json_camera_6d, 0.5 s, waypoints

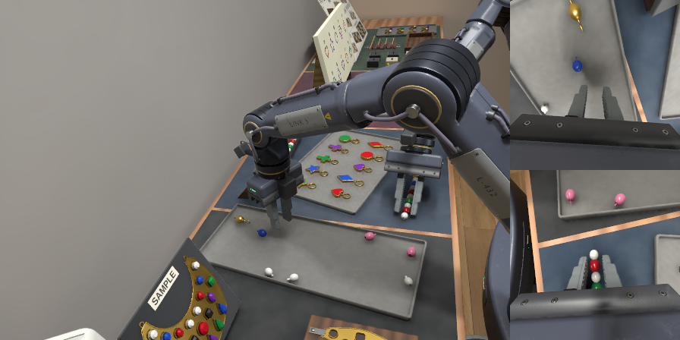R 327 83 883, -16 99 3, -87 -15 46, 23. L 55 103 862, 15 84 52, 76 -44 48, 24. Base. Camera 1440, -14 -84 -53
{"right": {"position": [0.327, 0.083, 0.883], "rotation": [-0.460, -0.047, -0.887, -0.874, -0.153, 0.461], "gripper": 0.023}, "left": {"position": [0.055, 0.103, 0.862], "rotation": [-0.637, -0.324, 0.700, 0.756, -0.439, 0.485], "gripper": 0.024}, "base": [0.000, 0.000, 0.000]}

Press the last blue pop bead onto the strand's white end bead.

{"right": {"position": [0.328, 0.083, 0.883], "rotation": [-0.461, -0.044, -0.886, -0.874, -0.152, 0.462], "gripper": 0.023}, "left": {"position": [0.015, 0.109, 0.866], "rotation": [-0.745, -0.263, 0.614, 0.653, -0.476, 0.589], "gripper": 0.024}, "base": [0.000, 0.000, 0.000]}
